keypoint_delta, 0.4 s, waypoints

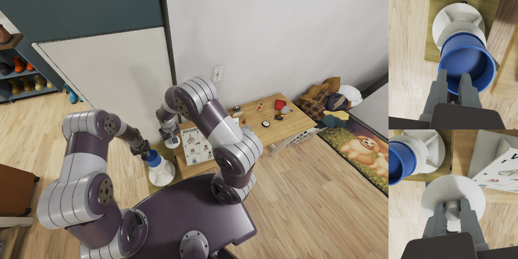R -125 641 373, -1 100 0, 80 0 59, 21. L -294 737 328, 0 100 1, 93 0 37, 18. Base. Camera 949, 0 82 57, 100 0 0

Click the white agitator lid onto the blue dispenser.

R500500501505500503496500496 L521529509500500501500500501 B500500500
